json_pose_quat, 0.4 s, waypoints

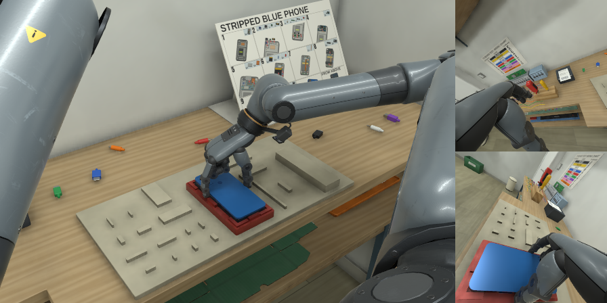R 477 -314 49, -3 2 -100, 79 62 -1, 52, tips 17 0 124, 28 91 125, 6 45 64, -14 43 56. L 517 194 406, 0 0 -100, -100 0 0, 96, tips 17 13 122, 29 -106 123, 6 -107 125, -18 -107 121. Base. Camera 125 413 662, 36 -76 -55, -90 -43 1
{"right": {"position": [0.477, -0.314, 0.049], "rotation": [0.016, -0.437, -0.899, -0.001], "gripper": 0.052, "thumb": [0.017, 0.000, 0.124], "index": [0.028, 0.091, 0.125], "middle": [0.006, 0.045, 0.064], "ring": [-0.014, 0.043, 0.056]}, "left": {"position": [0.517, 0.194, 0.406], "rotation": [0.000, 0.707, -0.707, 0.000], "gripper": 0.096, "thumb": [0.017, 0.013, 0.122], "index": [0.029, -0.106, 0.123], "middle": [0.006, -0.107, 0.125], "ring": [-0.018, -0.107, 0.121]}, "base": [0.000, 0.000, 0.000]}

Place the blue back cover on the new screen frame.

{"right": {"position": [0.477, -0.313, 0.044], "rotation": [0.019, -0.434, -0.901, -0.004], "gripper": 0.037, "thumb": [0.018, 0.010, 0.125], "index": [0.027, 0.083, 0.126], "middle": [0.006, 0.045, 0.063], "ring": [-0.013, 0.043, 0.056]}}
